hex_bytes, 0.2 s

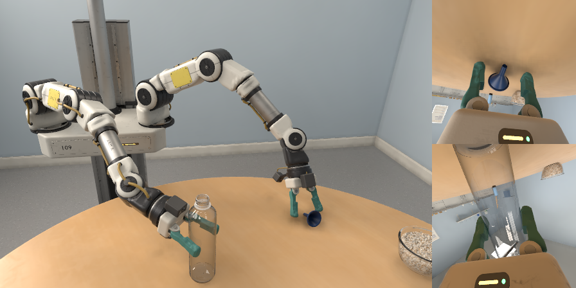R -17 448 489, 83 26 -49, 51 0 86, 56. L 256 528 693, 18 84 -51, 94 0 34, 62. Camera 549, 1 43 90, 100 -2 0

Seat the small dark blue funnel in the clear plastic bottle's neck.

80080080080080080038E7587F485880F85A81222E
